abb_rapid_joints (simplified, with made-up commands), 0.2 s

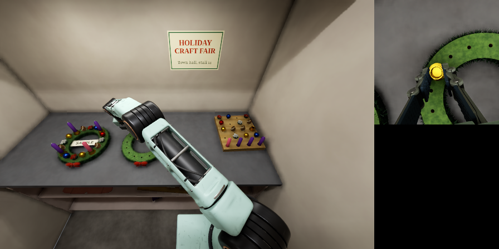R joints -46 69 -3 49 -14 48 53, 602 478 59, 35 1 -94, 1 -100 -1, 26. Torso joints 388. Base. Camera 0 134 726, 70 0 -72, -1 -100 0
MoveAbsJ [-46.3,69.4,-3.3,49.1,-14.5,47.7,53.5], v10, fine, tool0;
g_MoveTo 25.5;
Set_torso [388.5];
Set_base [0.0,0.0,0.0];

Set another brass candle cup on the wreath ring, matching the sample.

MoveAbsJ [-46.3,69.7,-3.3,49.0,-14.4,47.5,53.4], v10, fine, tool0;
g_MoveTo 16.8;
Set_base [-0.1,-0.1,0.0];
